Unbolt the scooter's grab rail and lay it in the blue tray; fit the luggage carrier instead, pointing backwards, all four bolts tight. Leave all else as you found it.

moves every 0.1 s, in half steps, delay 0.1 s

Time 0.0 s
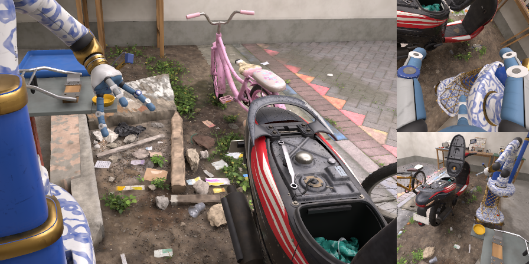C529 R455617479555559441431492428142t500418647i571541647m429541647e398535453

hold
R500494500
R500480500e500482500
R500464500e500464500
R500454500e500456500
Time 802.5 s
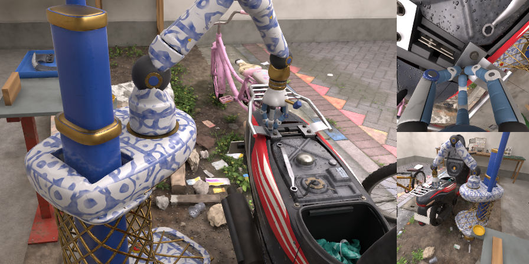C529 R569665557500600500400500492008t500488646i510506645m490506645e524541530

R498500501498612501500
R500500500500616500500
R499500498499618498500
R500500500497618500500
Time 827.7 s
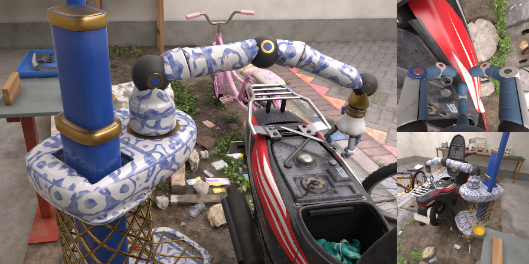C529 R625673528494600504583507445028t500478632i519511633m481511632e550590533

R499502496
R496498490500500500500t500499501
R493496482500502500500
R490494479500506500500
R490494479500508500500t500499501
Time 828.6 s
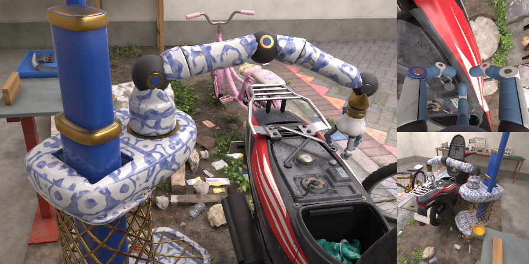C529 R623671524494600504580507441029t500478632i519511633m481511632e549587533

R490494479500506500500t500499501
R489494478500508500500
R487498479500506500500t500500501
R491500484499504498500
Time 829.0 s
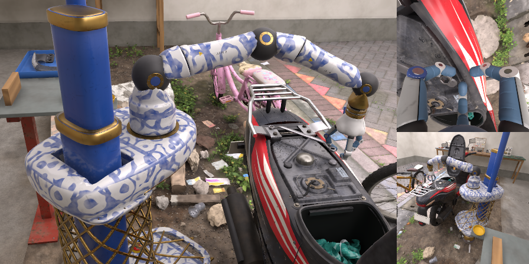C529 R621670521494600505577507436029t500477633i519511633m481511632e548583533

R494500490
hold
hold
R491500484500502500500t500500501
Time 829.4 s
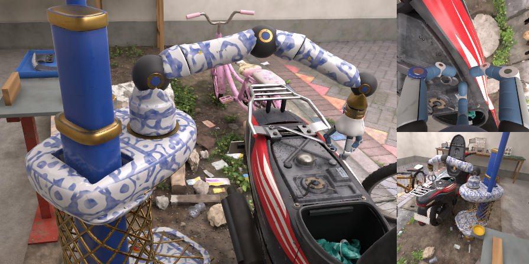C529 R621670521495600505576507435029t500478633i519511633m481511632e548582534

R486500475500506500500
R484500472500508500500
R481498472498508501500t500501500
R481500472498508501500
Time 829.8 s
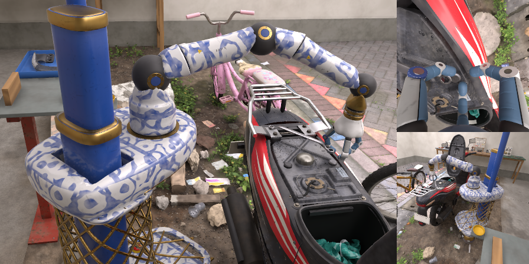C529 R618669517495600505571507430029t500478633i519511633m481511632e547580534

R478502471500508500500
R477500470500508500500
R477500470500508500500t500501499
R477502470500506500500e495488504
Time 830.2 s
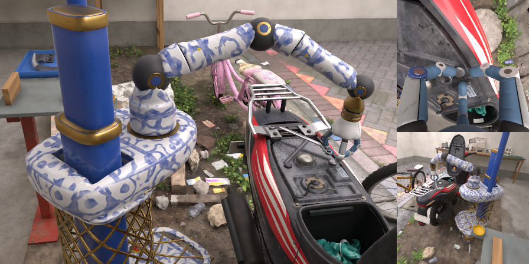C529 R615669514496600506566507425029t500478633i519511633m481511632e546577534

R474502470498506501500
R479500476
R486500481
hold
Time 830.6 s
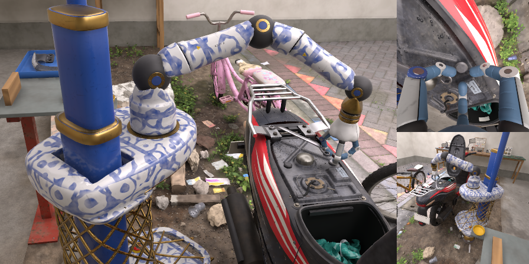C529 R614669512495600505563507422029t500478633i519511633m481511632e546576535

hold
R479500476500502500500
R470500468500506500500
R467500465500508500500
R466502466500508500500
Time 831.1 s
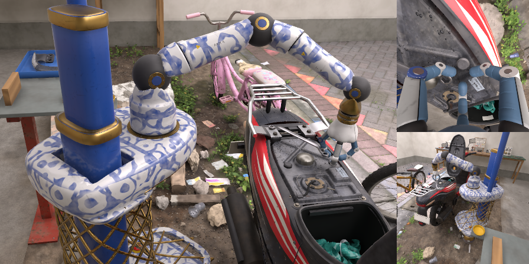C529 R611669510496600506558507419029t500478633i519511633m481511632e545574535

R463500466500506500500
R461500465500506500500
R460502466500506500500t500501500
R459500464500506500500
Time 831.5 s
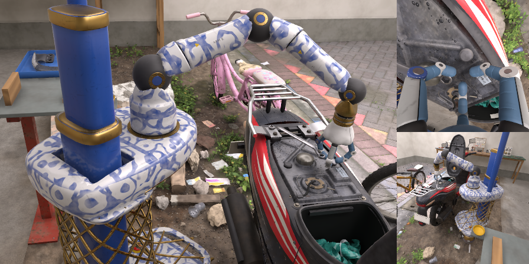C529 R607670507497600506551507414029t500478633i519511633m481511632e544570536

R457500466498506501500
R456502467498506501500
R462502472
Rt500502500
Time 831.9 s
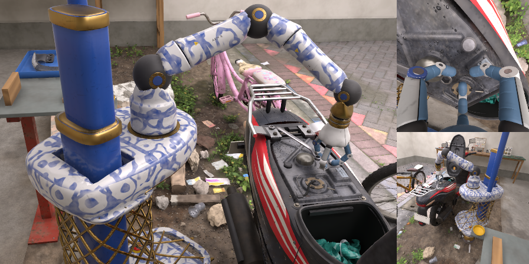C529 R603669504497600506544506410029t500478633i519511633m481511632e543568536

R475500480501494502500
hold
R475502480t500502499
hold
R470502478500494500500
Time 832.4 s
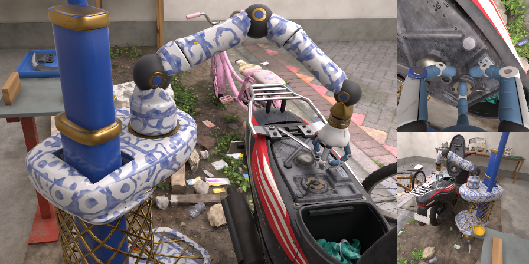C529 R603669504497600506543507410029t500478633i519511633m481511632e543568535

R465502475500496500500
R464500473500498500500t500502499
R464500473500498500500
R462502475500498500500
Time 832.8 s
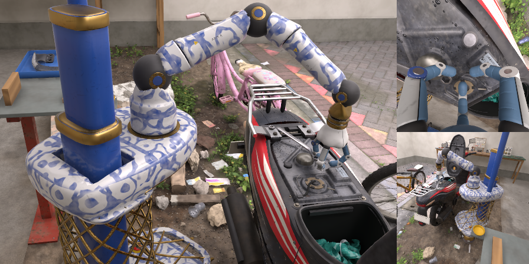C529 R602669503497600506540507409029t500478633i519511633m481511632e542567536

R461502473500498500500
R461500473500498500500
R459500474t500503499
R459502474500496500500
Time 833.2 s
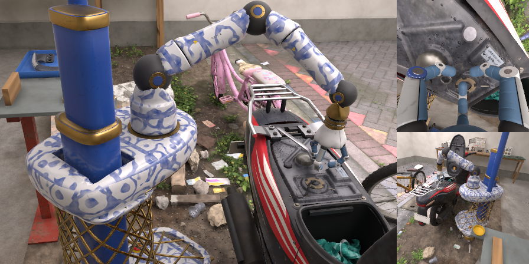C529 R599669502498600506537507407029t500477633i519511633m481511632e541566536

R459502474500498500500
R458500476
R458500476501496502500
R462502477
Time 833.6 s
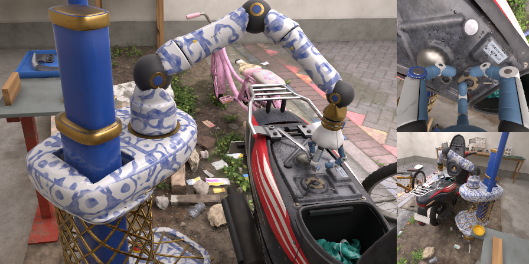C529 R597669501498600506533507406029t500478633i519511633m481511632e541564536

hold
Rt500504498
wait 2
R465500478500492500500
R462500477502494499500
R462502477502496499500
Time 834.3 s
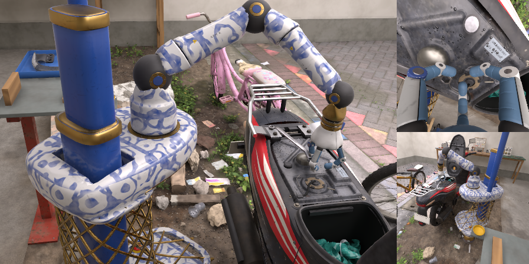C529 R597669500498600506532507406029t500478633i519511633m481511632e540564536

R462502477
hold
R463500479
hold
hold
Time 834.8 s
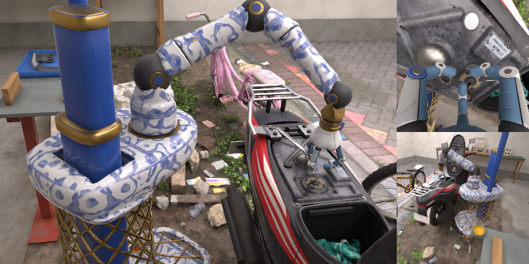C529 R596669500498600507530507405029t500478633i519511633m481511632e540564536

R473500481500488500500
R483502486500484500500
R492502491500478500500
R503500497502476499500
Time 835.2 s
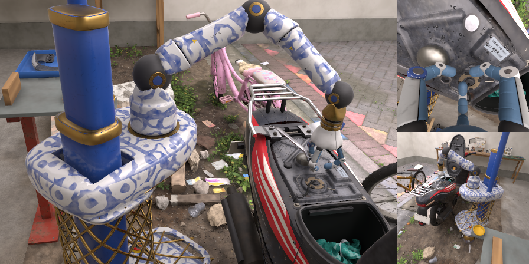C529 R597670501497600506535507407029t500478633i519511633m481511632e541565536

R513500502502478499500
R520500504502478499500
R523500509502480499500t500504499
R526500512502484499500
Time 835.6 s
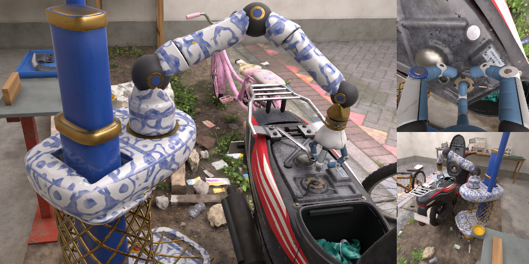C529 R601670502496600506547507412027t500481631i519511633m481511632e543568534

R523500514500488497500t500500501
R519498513500490497500t500497501
R511492509500494500500
R504484502t500497501e498500504
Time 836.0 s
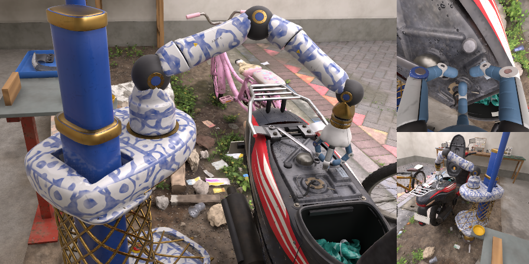C529 R605669505496600506554507416028t500479632i519511633m481511632e544569534

R502476499e494492505
R498472501t500498500i501500500m500501500e493486504
R494478508
R488484516
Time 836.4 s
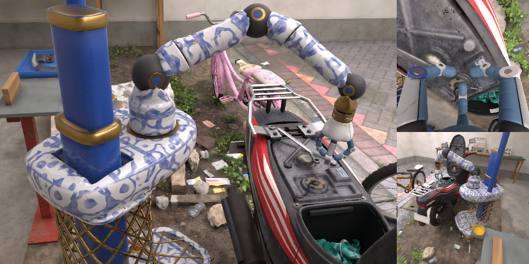C529 R605664505496600506554507416030t500477633i520511633m481512632e542567535

R478482530
R470476542
R462472554501500502500
R456474562505500503500
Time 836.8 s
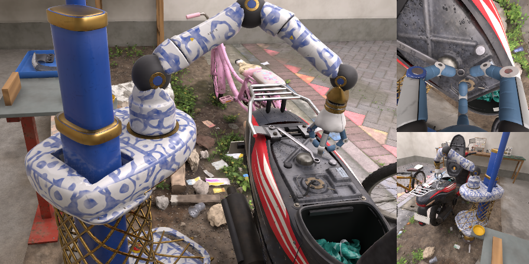C529 R599659514496600506554507416030t500477633i520511633m481512633e536560542

R453480565511502506500
R451486569514504509500
R452492570519504513500e481484514
R453498568522504513500
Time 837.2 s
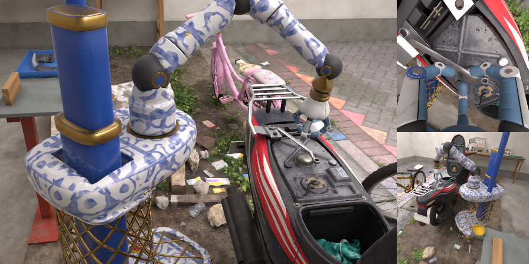C529 R588656529491598516551519416030t500477633i520511633m481512633e529553546

R457502561520506514500
R464502553518504511500
R475500538514502509500
R486500523508502506500
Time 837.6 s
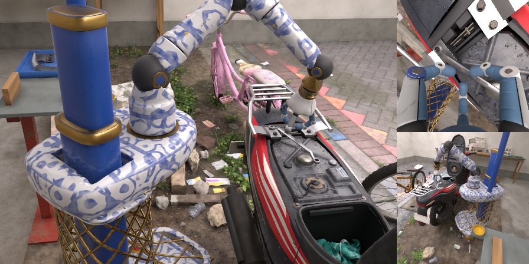C529 R580656541483594529546534418030t500477633i520511633m481512633e528551546

R494500511505502503500
hold
R499500498
hold
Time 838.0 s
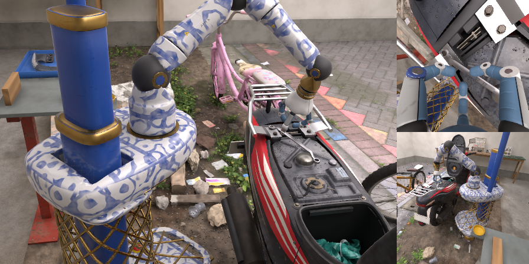C529 R579656542483593531546535418030t500477633i520511633m481512633e528551546

R500500500
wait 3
R499506498
R496512498
R494520500
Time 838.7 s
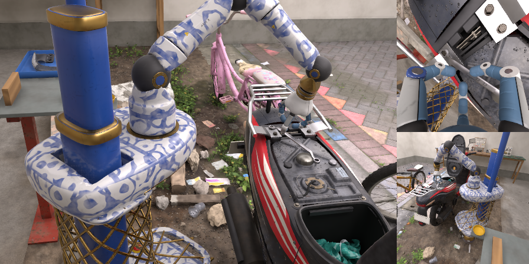C529 R579658542483594531545535418030t500477633i520511633m481512633e528552546

R493526501
R496526501
R497522500
R500516500
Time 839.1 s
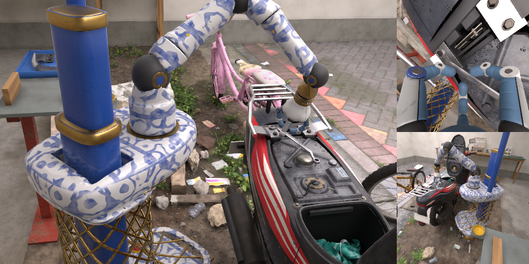C529 R578663542483593531546535418030t500477633i520511633m481512633e530554546

R500510500
R500504500
hold
R500502500t500503501i497499500m502498500
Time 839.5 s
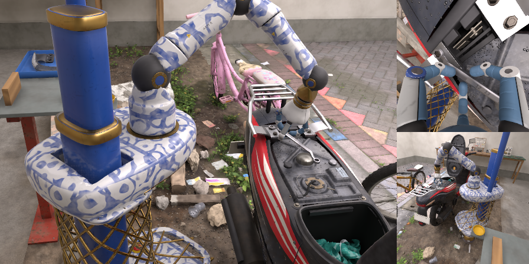C529 R578664542483593531546536418030t500477632i520511633m481512633e530555546

Rt500508501i495498500m504497500
Rt500510501
Rt500504500i495497500m504497500
Rt500503500i496497500m504497500
Rt500502501i500499500m504498500
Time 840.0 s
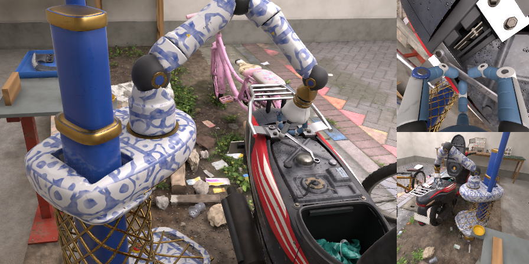C529 R578664543483593531546536418019t500483632i515509633m485509633e530554546

Rt500502501
Rt500503501m500500499
Rt500498501i498500499m501500499
Rt500501499i495498497m505498497
Rt500503498i491496495m508496495
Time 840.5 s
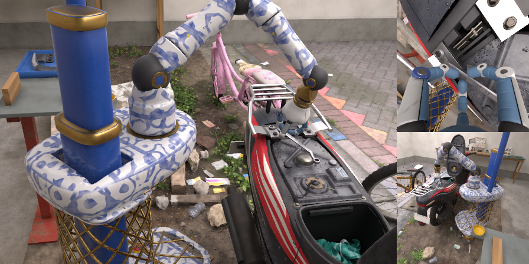C529 R578664542483593531545536418017t500483631i515508632m487507632e530554546

Rt500506498i490495494m510495494
Rt500505498
hold
Rt500501500
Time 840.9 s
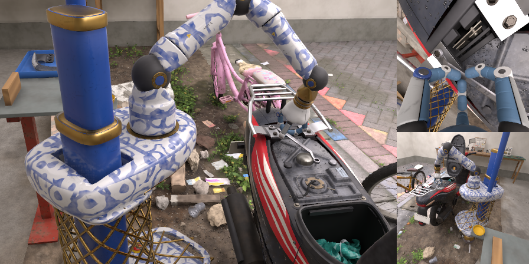C529 R578664542483594531545535418010t500488628i513505631m488505631e530555546

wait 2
R500496500496500498500
R502490499495500497500
R502490499493500495500
R500492497495500497500
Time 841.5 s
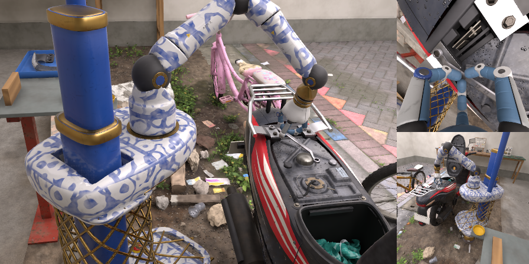C529 R578663542485595528546532417009t500489629i513504631m488504631e529553547

R498494501496500498500t500497502i495500498m505500498
R498494504496500498500i496501498m504500498
R501494502
R502494499
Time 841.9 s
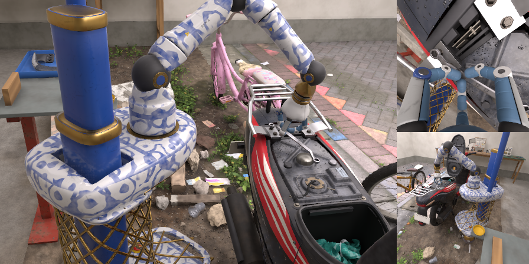C529 R578662542486596525547529416011t500487630i513505632m488505632e527552548

R500492497
R498490501499500498500
R498486504495500497500
R498484501492500497500
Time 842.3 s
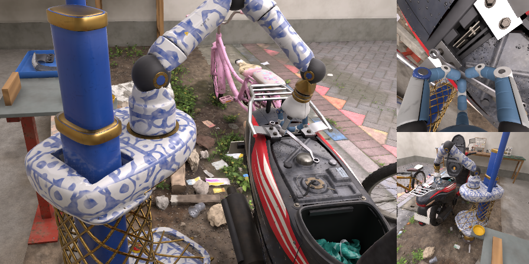C529 R578661542487596525547528416011t500487629i513506632m488505632e525551549

R498484501490500495500
R500484503490500495500
R498484501493500495500
R498486501495500497500
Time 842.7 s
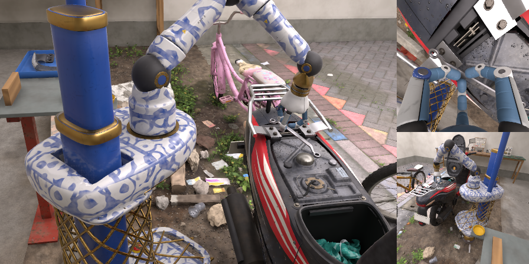C529 R578657542490598518548521415011t500487629i513506632m488505632e521548551

R500490500
hold
hold
hold
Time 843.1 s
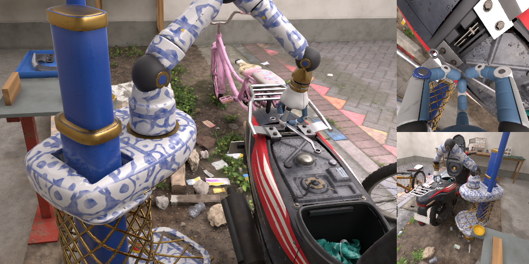C529 R578656542491598517548519414011t500487629i513506632m488505632e520547552

R502500499500496500500
R505498496500492500500
R506496492500486500500
R508496491500482500500
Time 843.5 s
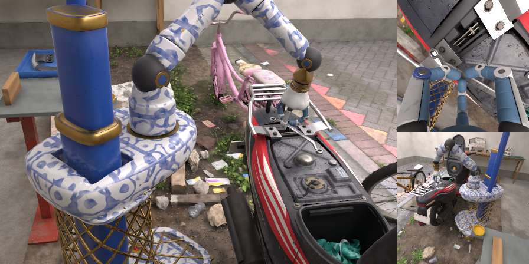C529 R579655541490598516553519417011t500487629i513506632m488505632e521548551

R511496488500476500500
R514498485500472500500
R515500484500470500500
R515502484500470500500e516514497
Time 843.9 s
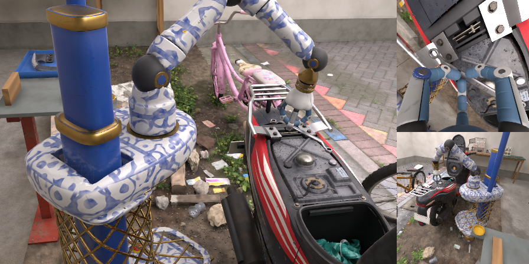C529 R581655538487598514568519429011t500487629i513506632m488505632e524550549

R512504487500474500500
R509504489500478500500
R508502491499484498500
R505502496499492498500
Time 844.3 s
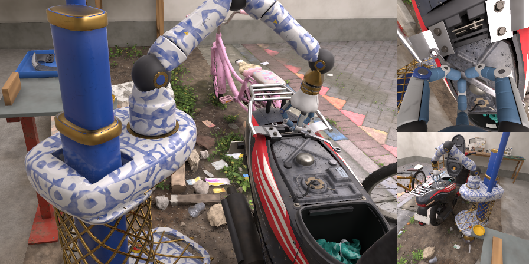C529 R584656536485598511579519442011t500487629i513506632m488505632e527552548

R502500499500496500500
hold
hold
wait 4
R500504500500502500500
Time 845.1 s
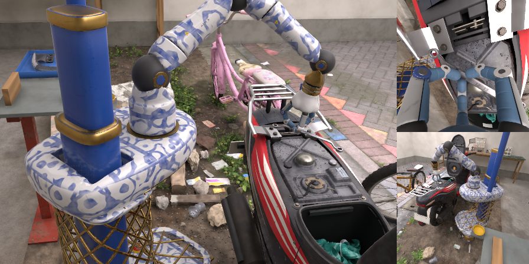C529 R584656536484598511580519443011t500487629i513506632m488505632e527552548

R503510500
R506516500501504502500
R507518499501508502500
R506516500501508502500
